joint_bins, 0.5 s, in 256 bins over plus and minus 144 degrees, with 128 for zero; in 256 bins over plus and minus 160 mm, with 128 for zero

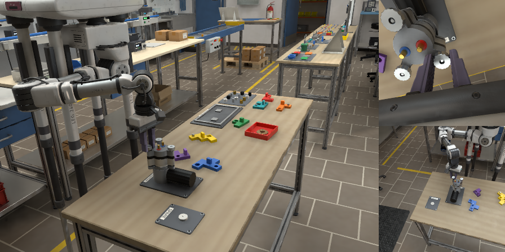R joints 89 89 -84 134 93 -96 -138, 558 -131 146, -1 -1 -100, 7 -100 1, 24. Torso joints 681. Base. Camera 1315 -788 628, -60 70 -39, 76 64 -4

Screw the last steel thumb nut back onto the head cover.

128 129 127 128 128 130 185 47 133 128 128 128
